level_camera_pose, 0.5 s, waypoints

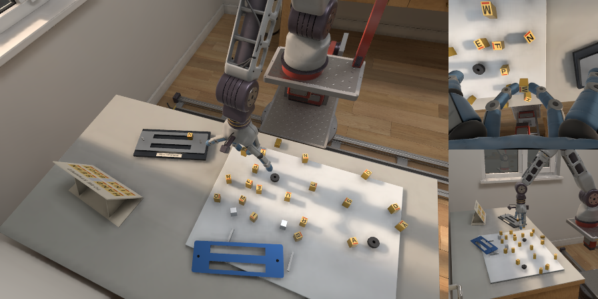R -4 672 455, 1 100 0, -87 0 49, 126, tips 18 -98 131, 18 104 128, -18 15 149, -18 -14 149. Camera 758, -7 82 57, 100 8 0
R499668364501600500413500549126t500500500i500500500m500500500r500500500

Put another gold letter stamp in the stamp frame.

R471668379500600500454499589126i500500501m500488496r500511496
